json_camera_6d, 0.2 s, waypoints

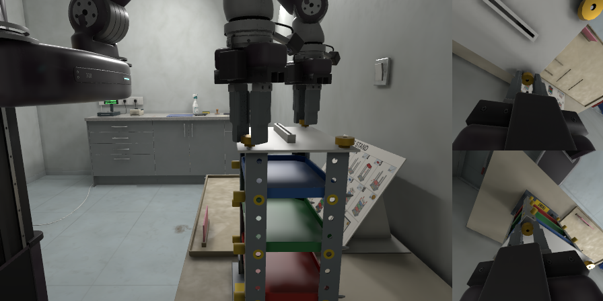R 35 -24 441, 2 98 20, -72 -13 68, 24. L 174 -71 663, 1 98 20, -43 -18 89, 26. Base. Camera 444, -1 -98 -20
{"right": {"position": [0.035, -0.024, 0.441], "rotation": [-0.689, 0.160, -0.707, -0.725, -0.125, 0.678], "gripper": 0.024}, "left": {"position": [0.174, -0.071, 0.663], "rotation": [-0.904, 0.094, -0.417, -0.427, -0.178, 0.887], "gripper": 0.026}, "base": [0.000, 0.000, 0.000]}

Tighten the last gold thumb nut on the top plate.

{"right": {"position": [0.035, -0.021, 0.442], "rotation": [-0.560, 0.179, -0.809, -0.829, -0.099, 0.551], "gripper": 0.039}, "left": {"position": [0.174, -0.068, 0.663], "rotation": [-0.821, 0.121, -0.558, -0.571, -0.160, 0.805], "gripper": 0.041}, "base": [0.000, 0.000, 0.000]}
